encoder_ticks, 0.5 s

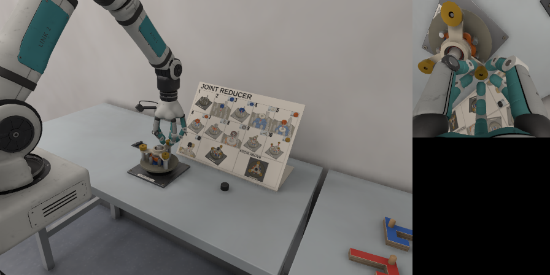R joints 1 29 107 0 44 15, 576 -9 104, 0 0 -100, 96 -28 0, 33, tips 0 -25 146, 24 -7 146, 14 20 146, -15 20 146, -24 -7 147. Torso joints 664. Base. Camera -175 -571 565, 79 43 -43, 50 -86 5
2061,2379,3266,2047,2545,2219,33,0,-25,146,24,-7,146,14,20,146,-15,20,146,-24,-7,147,664,0,0,2048

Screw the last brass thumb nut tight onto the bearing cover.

2060,2381,3263,2044,2549,1558,33,0,-24,146,24,-7,146,14,20,147,-14,20,146,-24,-7,147,664,0,0,2048
